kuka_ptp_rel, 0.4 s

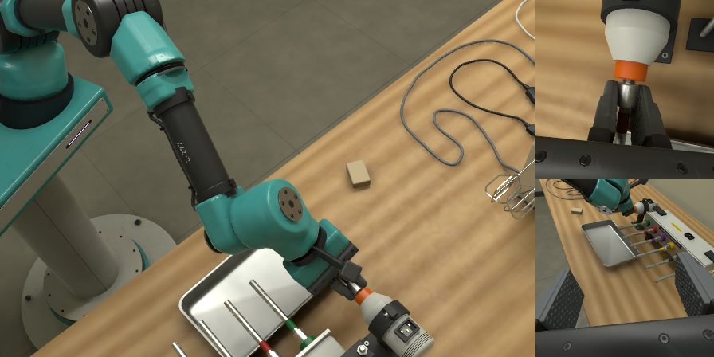R joints 22 3 121 84 51 30, 486 -303 289, 74 64 -21, 68 -67 31, 94. L joints -19 64 68 -67 35 39, 886 17 93, 61 9 -79, -32 -88 -35, 17. Camera 1069 -340 978, -37 43 -82, 85 51 -11

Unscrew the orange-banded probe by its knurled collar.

L: PTP_REL {A1 1.17, A2 0.10, A3 -8.58, A4 38.27, A5 -2.35, A6 -24.97}
L: GRIP(0.0)
